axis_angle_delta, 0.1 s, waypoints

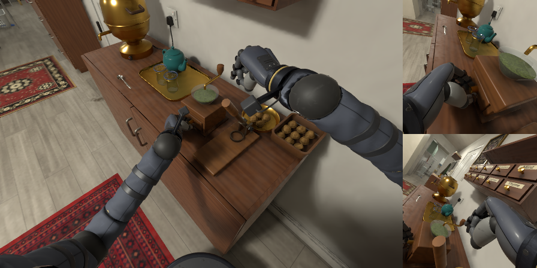R 566 -74 274, 59 32 -75, 66 35 67, 0, tips 21 44 81, 17 46 124, 6 44 74, -10 40 66, -22 39 60. L 610 65 37, 57 -54 -62, -68 -73 0, 14, tips 15 -31 124, 21 -61 125, 4 -59 125, -12 -57 122, -28 -59 109. Camera 138 -17 548, 64 5 -77, 6 -100 -2

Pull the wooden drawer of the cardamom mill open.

right position: 0.1 -0.1 0.0; rotation: -0.51 0.85 0.11 0.3; thumb: 0.0 0.0 0.0; index: 0.0 0.1 0.0; middle: 0.0 0.0 0.0; ring: 0.0 0.0 0.0; little: 0.0 0.0 0.0
left position: 0.0 0.0 0.0; rotation: -0.10 -0.99 0.02 0.5; gripper: 0.0; thumb: 0.0 -0.8 -0.2; index: 0.0 0.2 0.0; middle: 0.0 0.1 0.0; ring: 0.0 0.2 0.0; little: 0.0 0.1 0.0
